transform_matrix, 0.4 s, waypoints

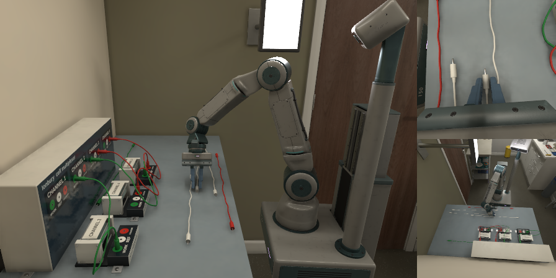R 428 -30 18, -4 47 -88, 100 9 1, 15. Base. Camera 344 945 530, 4 -95 -32, -100 -5 2
matrix: -0.083 0.996 -0.035 0.428 0.878 0.089 0.469 -0.030 0.471 0.008 -0.882 0.018; gripper: 0.015
base: 0.000 0.000 0.000

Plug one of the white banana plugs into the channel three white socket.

matrix: -0.081 0.996 -0.034 0.427 0.879 0.088 0.469 -0.030 0.470 0.008 -0.883 0.017; gripper: 0.000
